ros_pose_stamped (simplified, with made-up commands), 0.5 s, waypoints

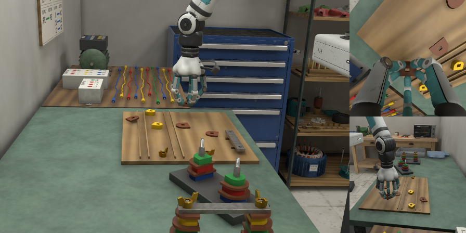R 497 -287 71, 0 1 -100, 100 -2 0, 30, tips 0 -21 145, 21 -7 146, 16 20 146, -14 18 146, -26 -10 146. Base. Camera 671 1071 451, -9 -95 -31, -100 9 4
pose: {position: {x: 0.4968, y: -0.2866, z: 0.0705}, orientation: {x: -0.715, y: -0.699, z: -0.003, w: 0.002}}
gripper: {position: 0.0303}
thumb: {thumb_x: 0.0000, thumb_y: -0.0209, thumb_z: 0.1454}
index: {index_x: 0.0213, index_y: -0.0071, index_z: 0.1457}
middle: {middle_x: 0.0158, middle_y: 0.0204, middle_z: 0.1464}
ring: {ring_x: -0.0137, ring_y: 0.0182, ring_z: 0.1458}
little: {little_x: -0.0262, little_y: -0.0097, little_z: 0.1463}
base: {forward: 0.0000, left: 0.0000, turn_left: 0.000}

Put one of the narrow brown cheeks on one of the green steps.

pose: {position: {x: 0.4956, y: -0.2634, z: 0.1264}, orientation: {x: -0.724, y: -0.690, z: -0.003, w: 0.002}}
gripper: {position: 0.0155}
thumb: {thumb_x: 0.0000, thumb_y: -0.0135, thumb_z: 0.1419}
index: {index_x: 0.0099, index_y: -0.0033, index_z: 0.1401}
middle: {middle_x: 0.0063, middle_y: 0.0091, middle_z: 0.1399}
ring: {ring_x: -0.0062, ring_y: 0.0087, ring_z: 0.1402}
little: {little_x: -0.0123, little_y: -0.0045, little_z: 0.1393}
